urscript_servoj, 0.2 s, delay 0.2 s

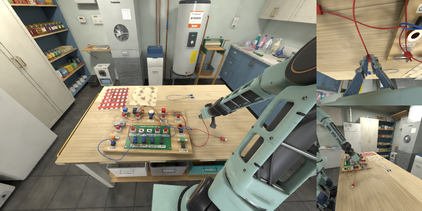R joints 46 26 28 126 17 0 -56, 531 -143 96, 53 -1 -85, -20 97 -14, 11. Torso joints 411. Base. Camera 3 141 673, 73 5 -68, 6 -100 0
servoj([0.8021, 0.4617, 0.4815, 2.2053, 0.3038, 0.0015, -0.9702])
rq_move(235)
set_torso([0.411])
set_base([0.000, 0.000, 0.0000])

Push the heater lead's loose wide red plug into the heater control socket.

servoj([0.2327, 0.2785, 0.0227, 2.2124, -0.0465, 0.2622, -0.6091])
rq_move(255)
set_base([0.000, 0.000, -0.0001])
